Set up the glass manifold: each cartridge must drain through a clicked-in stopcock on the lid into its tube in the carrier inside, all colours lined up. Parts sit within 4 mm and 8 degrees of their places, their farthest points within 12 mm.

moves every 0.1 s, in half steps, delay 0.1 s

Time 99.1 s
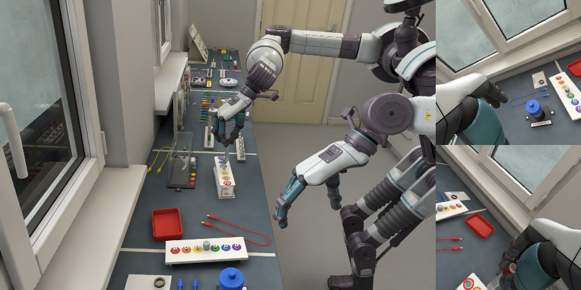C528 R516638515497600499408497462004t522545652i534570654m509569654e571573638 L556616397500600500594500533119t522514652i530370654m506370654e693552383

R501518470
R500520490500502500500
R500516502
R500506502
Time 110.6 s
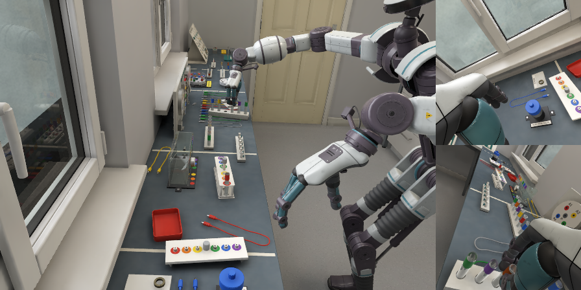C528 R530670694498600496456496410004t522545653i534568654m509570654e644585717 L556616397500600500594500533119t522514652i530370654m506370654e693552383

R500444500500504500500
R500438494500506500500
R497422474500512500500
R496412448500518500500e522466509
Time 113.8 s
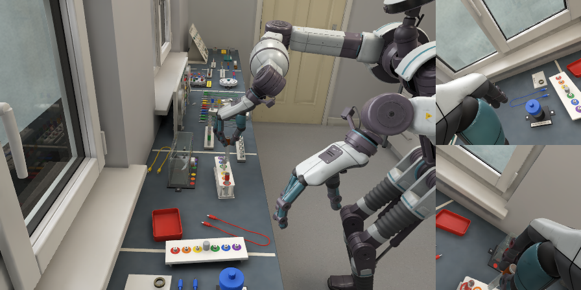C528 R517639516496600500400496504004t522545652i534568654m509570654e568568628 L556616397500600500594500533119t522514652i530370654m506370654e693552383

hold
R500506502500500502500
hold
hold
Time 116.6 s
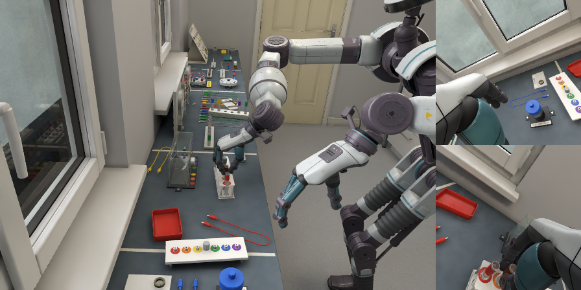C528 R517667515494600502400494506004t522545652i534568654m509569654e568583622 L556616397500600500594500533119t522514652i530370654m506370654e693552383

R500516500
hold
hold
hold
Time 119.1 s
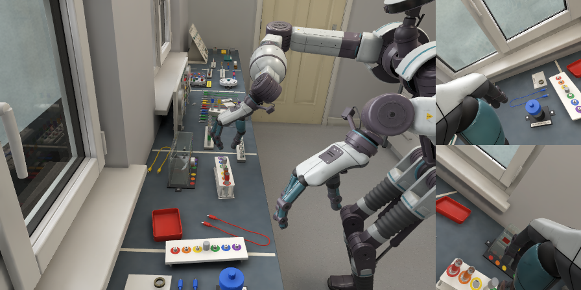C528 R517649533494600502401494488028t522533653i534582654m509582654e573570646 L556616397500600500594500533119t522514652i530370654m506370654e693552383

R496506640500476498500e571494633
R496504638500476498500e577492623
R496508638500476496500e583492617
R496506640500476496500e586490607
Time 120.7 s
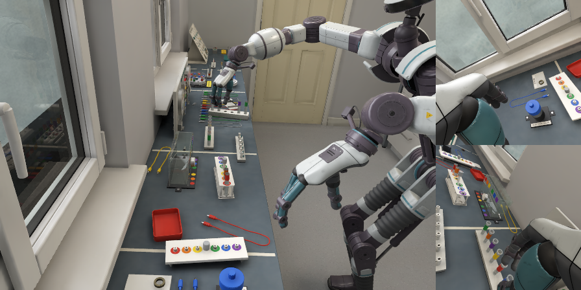C528 R513653650497600497432495427028t522533653i534582654m509582654e632573712 L556616397500600500594500533119t522514652i530370654m506370654e693552383

R493504630500476500500e502520500
R495508622502478498500e492520494
R494504608502480498500e480516489
R496504592502482500500e473510487
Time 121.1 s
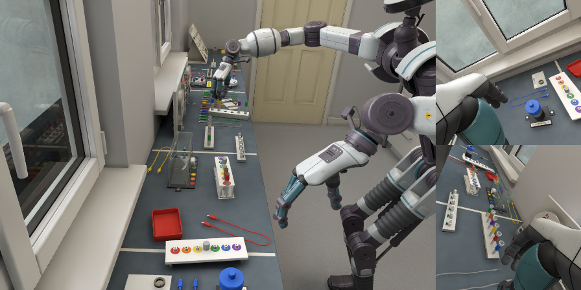C528 R512655678497600496445495417028t522533653i534582654m509582654e633578713 L556616397500600500594500533119t522514652i530370654m506370654e693552383

R497506574502484500500
R498510558502488498500
R497514534502492498500
R497518514
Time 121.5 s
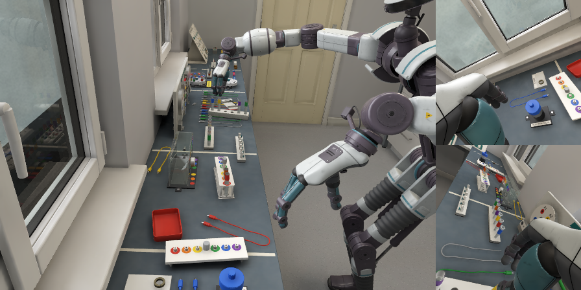C528 R512656695498600495454495411028t522533653i534582654m509582654e629581710 L556616397500600500594500533119t522514652i530370654m506370654e693552383

R498514502
R500504500502500500500
hold
hold
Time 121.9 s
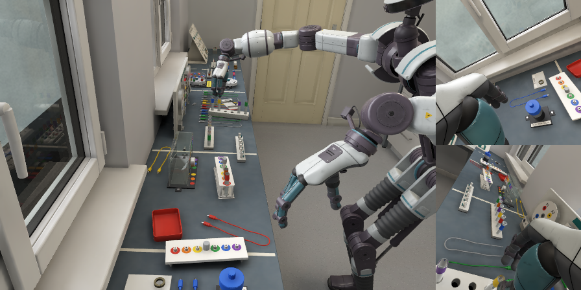C528 R511658697499600496456496410028t522533653i534582654m509582654e627582709 L556616397500600500594500533119t522514652i530370654m506370654e693552383

R498514500
R498528500
R498540500
R498540502
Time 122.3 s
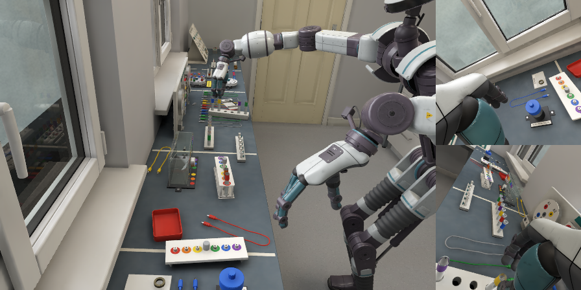C528 R511660697498600496456496410028t522533653i534582654m509582654e626583708 L556616397500600500594500533119t522514652i530370654m506370654e693552383

R500538500e494510494
R500530500500500502500
R500518500
hold
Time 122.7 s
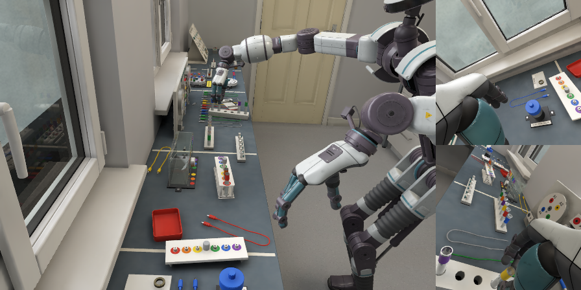C528 R511669697498600496456496410028t522533653i534582654m509582654e625586707 L556616397500600500594500533119t522514652i530370654m506370654e693552383

hold
Rt500502500i500499500m500498500
Rt500505500i500496500m500495500
hold
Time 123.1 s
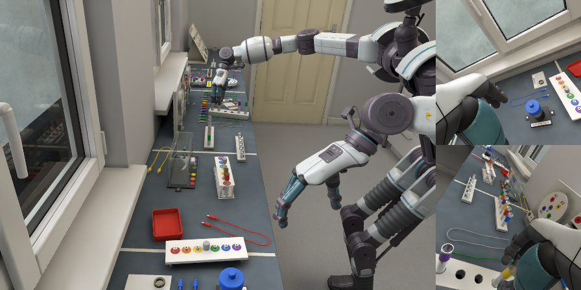C528 R511670697498600496456496410027t522534653i533581654m509581655e625587707 L556616397500600500594500533119t522514652i530370654m506370654e693552383

Rt500504500i500496500m500495500
Rt500504500i500496500m500495500
Ri500496500m500495500
Rt500504500i500496500m500495500
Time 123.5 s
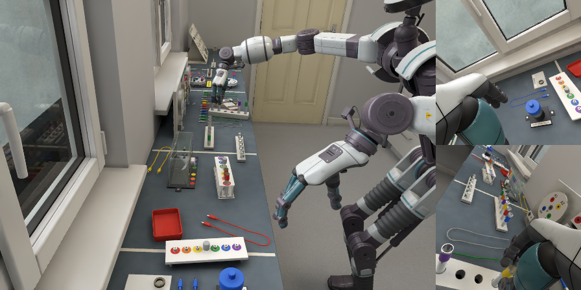C528 R511670697498600496456496410015t522540653i534576654m509574655e625587707 L556616397500600500594500533119t522514652i530370654m506370654e693552383

Rt499504500i500496500m500495500
Rt499504500i500496500m500495500
Rt500499500i500495500m500499500
Rt500499500i500497500
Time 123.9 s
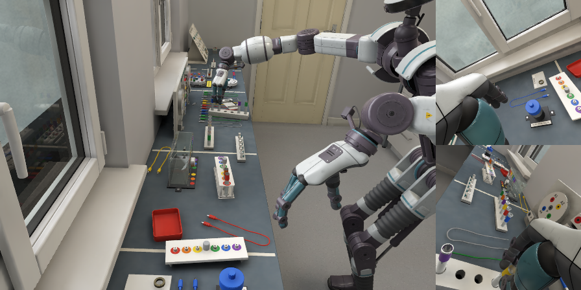C528 R511670697498600496456496410008t521543654i534572655m509569655e625587707 L556616397500600500594500533119t522514652i530370654m506370654e693552383

Rt500506498i500499499m500497498
Rt501512497i499498499m500495498
Rt501510497i499499499
Rt501509498i499497499
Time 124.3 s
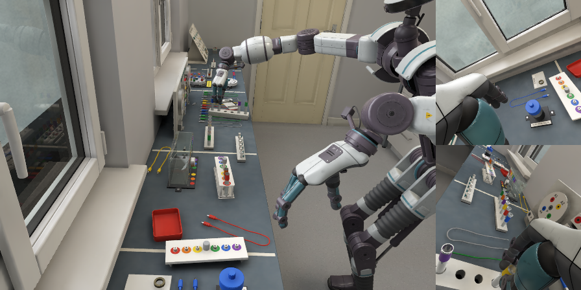C528 R511670697498600496456496410005t522544653i534571655m509569654e625587707 L556616397500600500594500533119t522514652i530370654m506370654e693552383

Ri499496498
Rt500508498
hold
hold
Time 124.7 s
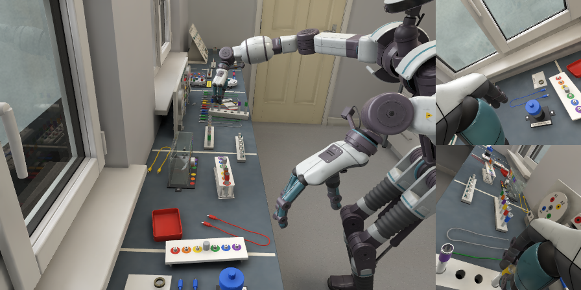C528 R511670697498600496456496410005t522544653i533571654m509569655e625587707 L556616397500600500594500533119t522514652i530370654m506370654e693552383

R500484500
R500464500
R500448500
R502440494500504500500
R501426474500510500500e523460517
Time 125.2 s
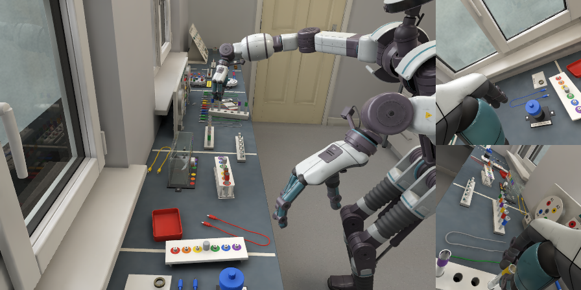C528 R511663698498600496456496410005t522544653i533571654m509569655e626584708 L556616397500600500594500533119t522514652i530370654m506370654e693552383

R502416450500516498500e533452521
R505420416500518500500m500495498e533456521
R506438390500518500500t500510497i499495499e533468517
R503454374500518500500t500511496i499494498m500494497e520470509
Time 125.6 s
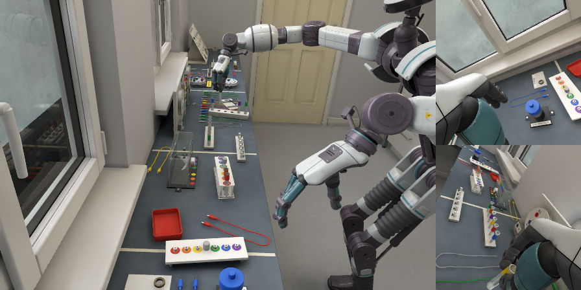C528 R511648687498600497447496415005t522544653i533571654m509568655e632576712 L556616397500600500594500533119t522514652i530370654m506370654e693552383

R505474370498520500500t500512496m499494497e506476504
R505484366498520500500e496480498
R505494366498518500500e486482493
R505498366498518500500e477474487
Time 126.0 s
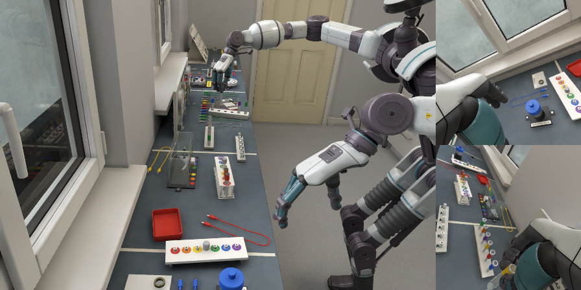C528 R512640660498600498436497423004t522545653i534571654m509568654e634570713 L556616397500600500594500533119t522514652i530370654m506370654e693552383

R505498366500518500500e467474481
R505496364500518502500e457470474
R505500364500520502500e453468470
R503494366498520502500e442466460
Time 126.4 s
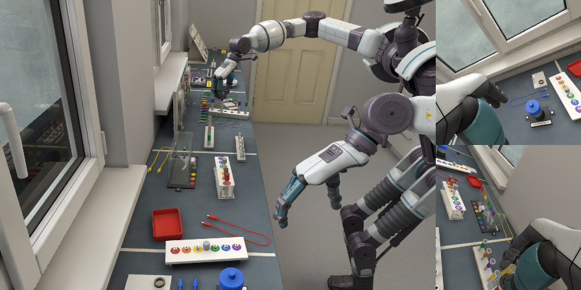C528 R513640631497600498426497432004t522545653i534571654m508568654e627564709 L556616397500600500594500533119t522514652i530370654m506370654e693552383

R505500366500520500500e434472453
R503496366500520500500e432472447
R505496366500518502500e427482439
R505496364498518502500e425492433
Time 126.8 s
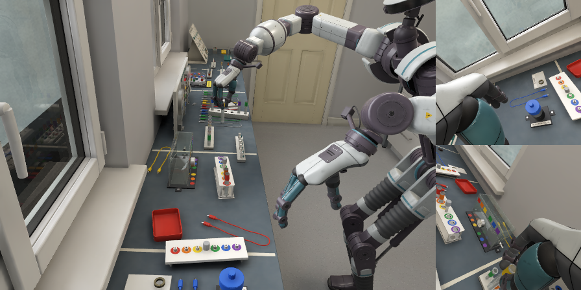C528 R514639603497600499417497444004t522545653i534571654m508568654e613558699 L556616397500600500594500533119t522514652i530370654m506370654e693552383

R505500364498520500500e421496423
R503496364500520502500e421494415
R505496364500518502500e422500409
R507498364500518502500e424504401
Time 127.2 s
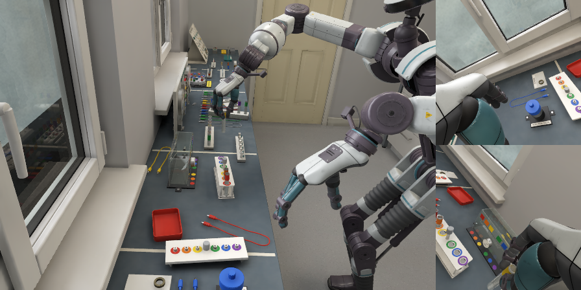C528 R515638574496600499411496455004t522545653i534571654m508568654e597556683 L556616397500600500594500533119t522514652i530370654m506370654e693552383

R505496366500520502500e428500393
R503494372500518502500e436496390
R505498380500516500500e444500392
R506498394500516500500e454502400
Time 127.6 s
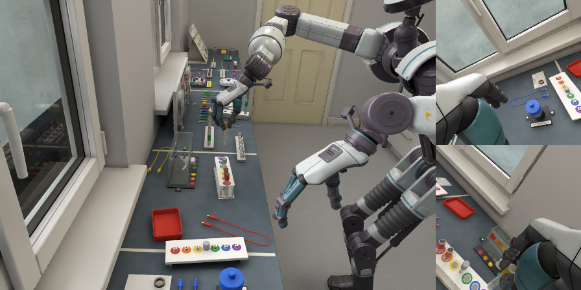C528 R515638546496600499405496468004t522545653i534571654m508568654e581556661 L556616397500600500594500533119t522514652i530370654m506370654e693552383

R504502410500514502500e465502413
R501504430500512502500e473504425
R502514448500510502500e480512443
R501518472498506502500e489514468
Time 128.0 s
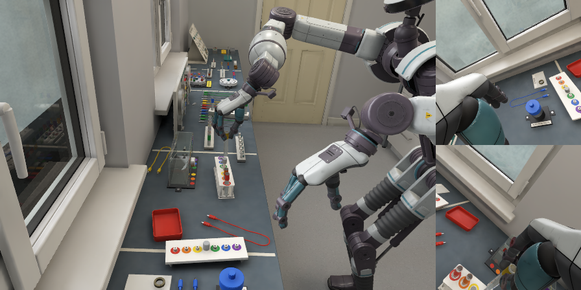C528 R516638526496600500403496478004t522545653i534571654m508568654e573556642 L556616397500600500594500533119t522514652i530370654m506370654e693552383

R502520490t500507498i499496499m500496498
R500514502500500500500
hold
hold
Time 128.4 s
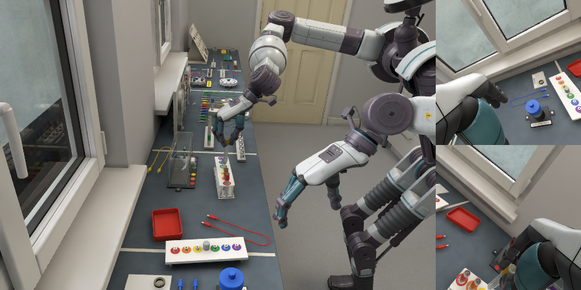C528 R516642523496600500402496481005t522545653i534571654m509568654e571559637 L556616397500600500594500533119t522514652i530370654m506370654e693552383

hold
R500514500498500500500
R500530502496500500500
R500542502t500508497
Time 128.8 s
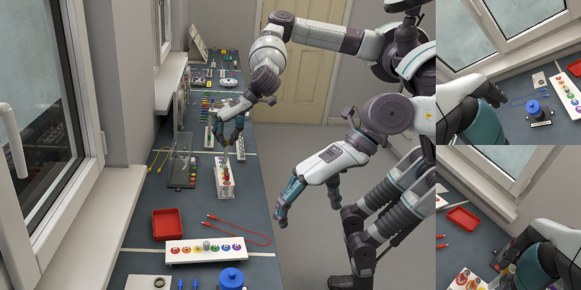C528 R516642523495600500402495481005t522544653i534571654m509568654e571560638 L556616397500600500594500533119t522514652i530370654m506370654e693552383

R498544502t499508498e496526494
R500540500500500502500e496520490
R500530498e498516494
R500520498e498512494
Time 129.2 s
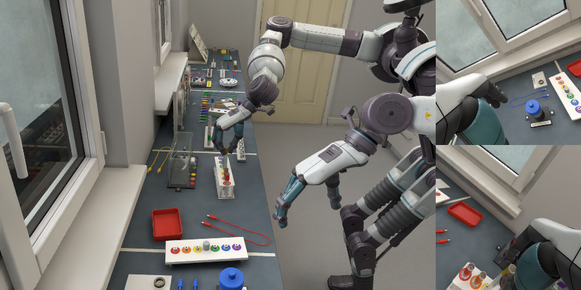C528 R516651523495600498402495481005t521544653i533571654m509568654e571565638 L556616397500600500594500533119t522514652i530370654m506370654e693552383

R500518502
R500516502
R500512500
R500514500
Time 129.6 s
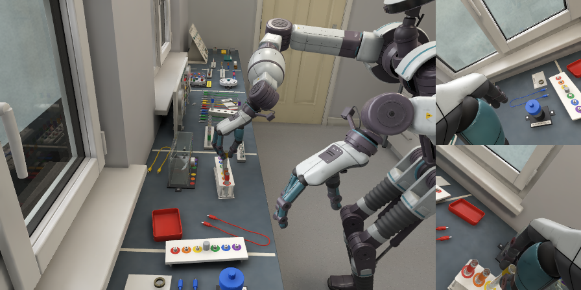C528 R516655523495600498402495481005t521544653i533571654m509568654e571568637 L556616397500600500594500533119t522514652i530370654m506370654e693552383

R500514500
R500510500
hold
hold
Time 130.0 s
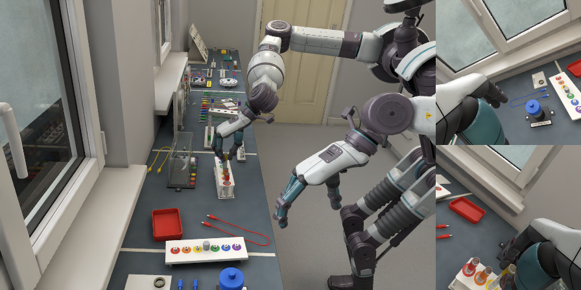C528 R516658523495600498402495481005t521544653i533571654m509568654e570569637 L556616397500600500594500533119t522514652i530370654m506370654e693552383

hold
R500512500
R500526500
R500538500e498520494
R498540500e498518492
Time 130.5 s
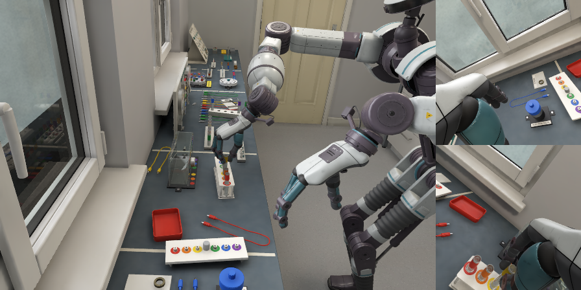C528 R516661523495600498402495481005t521544653i533571654m509568654e570572637 L556616397500600500594500533119t522514652i530370654m506370654e693552383

R500534500
R502526500
R500518500
R500516500
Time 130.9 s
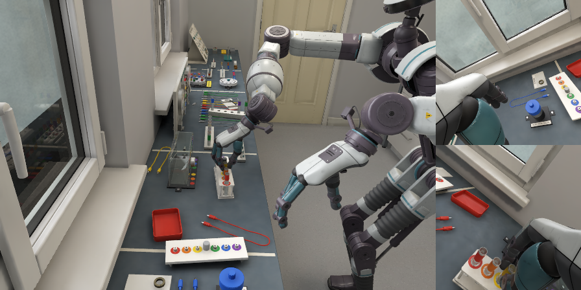C528 R516667523495600498402495481005t521544653i533571654m509568654e570575636 L556616397500600500594500533119t522514652i530370654m506370654e693552383

hold
R500504500
Rt501509497
hold
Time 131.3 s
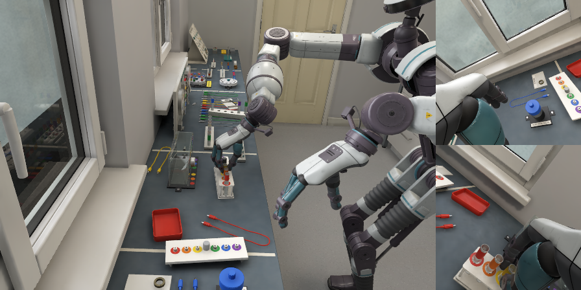C528 R516670523495600498402495481005t521544653i533571654m509568654e570577635 L556616397500600500594500533119t522514652i530370654m506370654e693552383

Rt501507498m500497499
Rt500502500i500499500m500499500
Rt500499500i500501500m500501500
hold
Rt500499500i500501500m500501500
Ri500501500m500501500
Rt500497500i500503500m500503500
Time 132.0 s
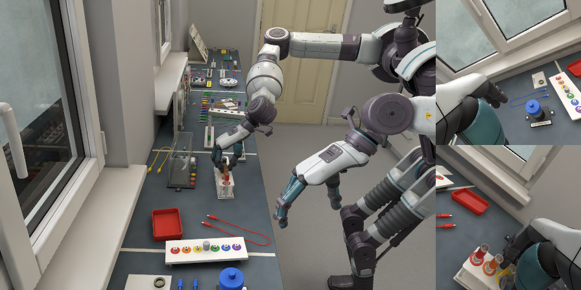C528 R516670523495600498402495481008t521542653i534572655m509570654e570577636 L556616397500600500594500533119t522514652i530370654m506370654e693552383

Rt500493500i500508500m500510500
Rm500511500
Rt500497500i500504500m500507500
Rm500502500
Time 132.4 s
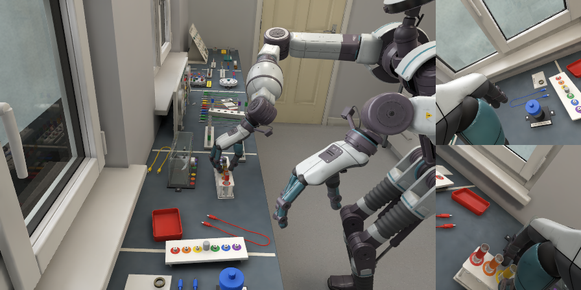C528 R516670523495600498402495481023t521536653i534580655m509580654e570577635 L556616397500600500594500533119t522514652i530370654m506370654e693552383

hold
R500496500
R500482500
R500464500t500498500i500502500m500501500
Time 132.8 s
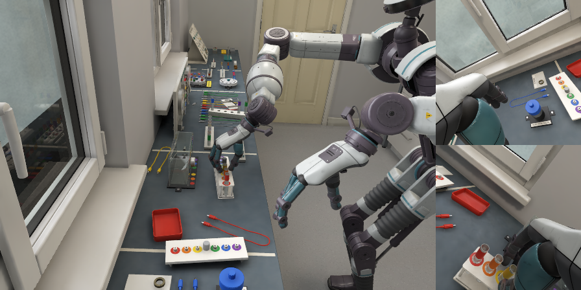C528 R516669523495600498402495481024t521536653i534580655m509580654e570577636 L556616397500600500594500533119t522514652i530370654m506370654e693552383

R500444500500498500500t500497500m500502500e502460506
R500430502500494500500e504446512
R502408510500488498500e511436528
R505400528500484498500e520434551
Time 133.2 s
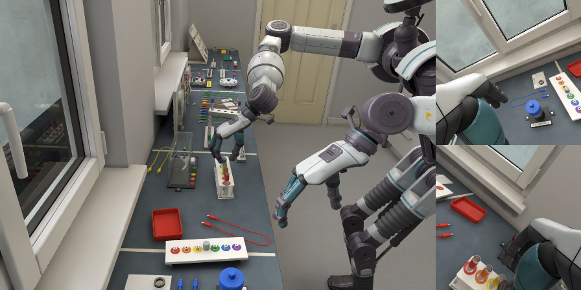C528 R516657523495600498403494478028t521534653i534582655m509582654e571569637 L556616397500600500594500533119t522514652i530370654m506370654e693552383

R511418570500480500500e535442587
R520458607500480498500e549468614
R523486629500480498500e561484630
R523502635500480498500e569496627
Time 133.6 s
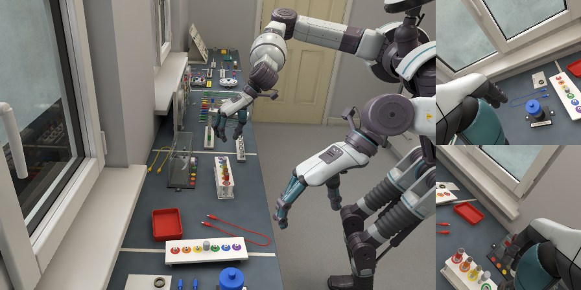C528 R519642539495600497407494465028t521533653i534582655m509582654e578558654 L556616397500600500594500533119t522514652i530370654m506370654e693552383

R523510635500482498500e577496623
R525514633500482498500e583498615
R527514633500482498500e588496607
R525514633500482498500e594496602
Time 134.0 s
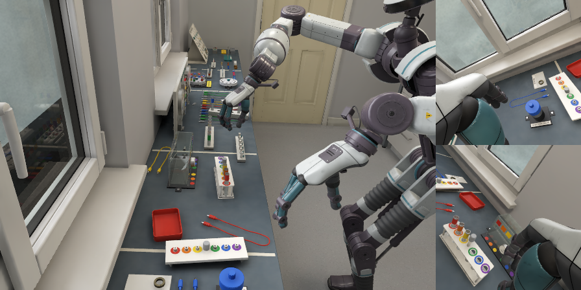C528 R525644567495600497412494452028t521533653i534582655m509582654e593557679 L556616397500600500594500533119t522514652i530370654m506370654e694552383

R525514633500482498500e596496592
R525516635502482496500e595498582
R523512633502482498500e597494574
R523512631500480498500e595498564
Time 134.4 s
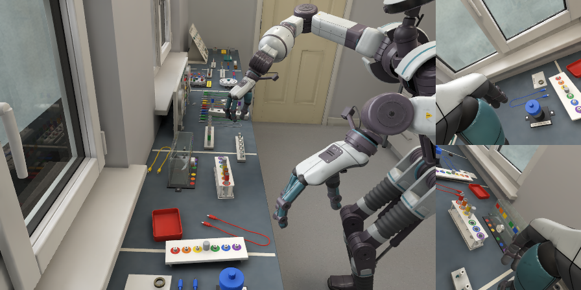C528 R530647595496600497420495441028t521533653i534582655m509582654e614557699 L556616397500600500594500533119t522514652i530370654m506370654e694552383

R525514631500480498500e594506558
R525514631500482498500
R525514631500482498500
R525516631502482496500
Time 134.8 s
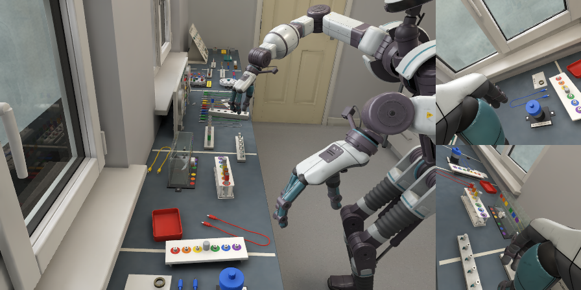C528 R536649622496600496428494430028t521533653i534582655m509582654e634559712 L556616397500600500594500533119t522514652i530370654m506370654e694551383

R525512631502482498500e579534533
R525512631500482498500e573528527
R525514631500480498500e565526521
R523514629500480498500e553524516
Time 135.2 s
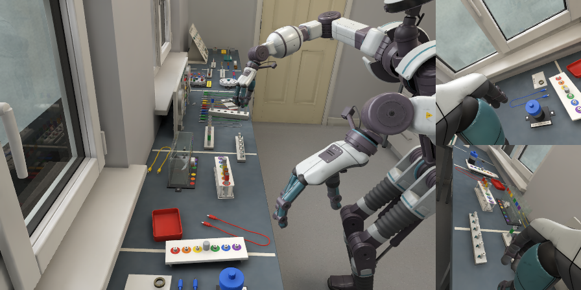C528 R541652650497600496438495422028t521533653i534582655m509582654e652566720 L556616397500600500594500533119t522514652i530370654m506370654e693552383

R521508623502482500500e540516510
R523514615502484498500e530514507
R518508601502486498500e522508505
R516510587502486498500e508506502
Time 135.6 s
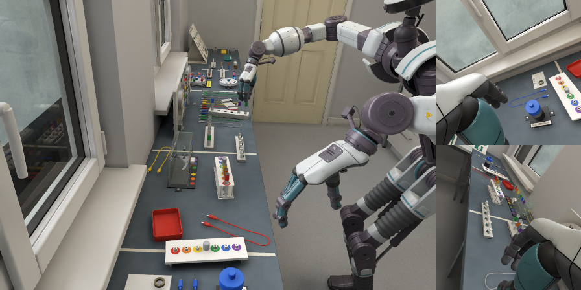C528 R546654675497600495448494415028t521533653i534582655m509582654e663571723 L556615397500600500594500533119t522514652i530370654m506370654e693552383

R513512572502488498500e502506500
R508510556502490500500
R505520532502494498500
R502520512
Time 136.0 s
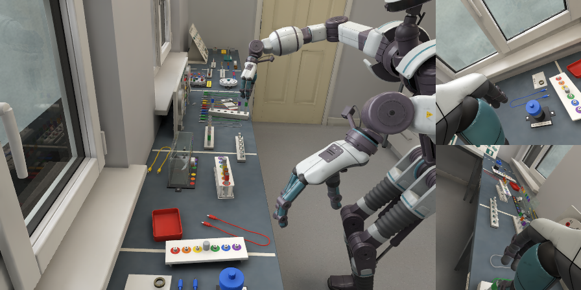C528 R549657689497600496455495411028t521533653i534582655m509582654e665572723 L556616397500600500594500533119t522514652i530370654m506370654e693551383

R500510502
R500504500
hold
R500500500
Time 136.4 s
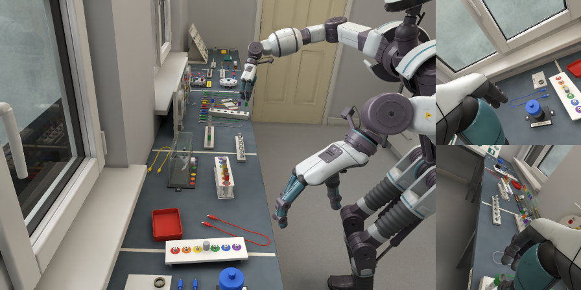C528 R549659690498600496456496410028t521533653i534582655m509582654e664573723 L556616397500600500594500533119t522514652i530370654m506370654e693551383

R500502500
R498514500500498500500
R496526498
R496534498
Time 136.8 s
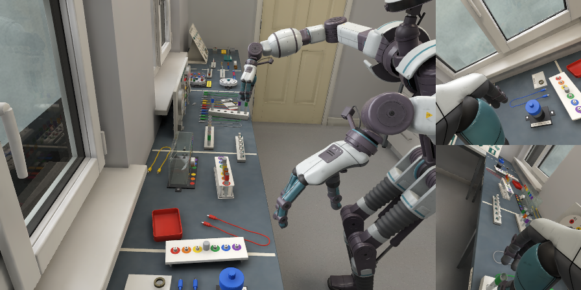C528 R549660690498600496456496410028t521533653i534582655m509582654e663573723 L556616397500600500594500533119t522514652i530370654m506370654e693551383

R498536500
R500536500
R500530500
R500518500
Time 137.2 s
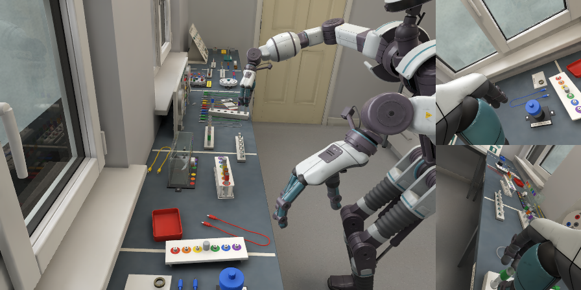C528 R548668690499600496456496410028t521533653i534582655m509582654e661575722 L556616397500600500594500533119t522514652i530370654m506370654e693551383

hold
R500500500
Rt500502500i500498500m500499500
Rt500506500i500495500m500495500
Ri500495500
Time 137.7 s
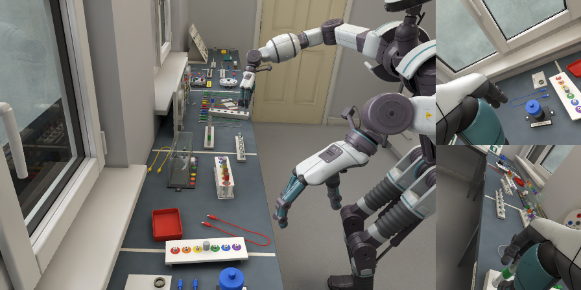C528 R548670690498600496456496410027t521534653i534581655m509582654e660576722 L556616397500600500594500533119t522514652i530370654m506370654e693551383

Rt500505500i500495500m500495500
Rt500504500i500495500m500495500
Rt500504500i500495500m500495500
Rt500504500i500495500m500495500
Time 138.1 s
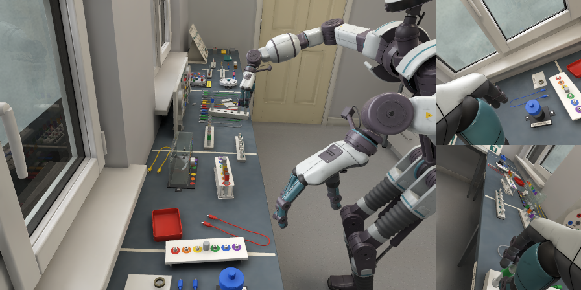C528 R548670690498600496456496410013t521541653i534574655m509575654e660576722 L556616397500600500594500533119t522514652i530370654m506370654e693551383

Rt500504500i500495500m500495500
Rt500502500i500494500m500495500
Ri500499499m500499499
Rt501507498i499498499m500498499
